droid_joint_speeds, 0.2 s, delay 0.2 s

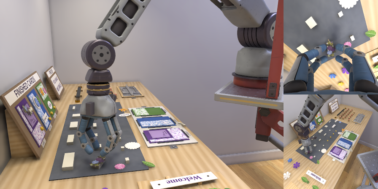R joints -59 54 89 6 34 -137, 556 554 46, -3 7 -100, -98 -20 1, 23, tips 18 -18 146, 18 21 146, -18 21 146, -18 -18 146. Torso joints 484. Base. Camera 142 1018 351, 50 -83 -24, -86 -52 0

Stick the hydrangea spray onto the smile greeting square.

[0.00, 0.00, 0.00, 0.00, 0.00, 0.00, 0.81, 0.000, 0.000, 0.000, 0.000, 0.000, 0.000, 0.000, 0.000, 0.000, 0.000, 0.000, 0.000, 0.000, 0.000, 0.000, 0.00]
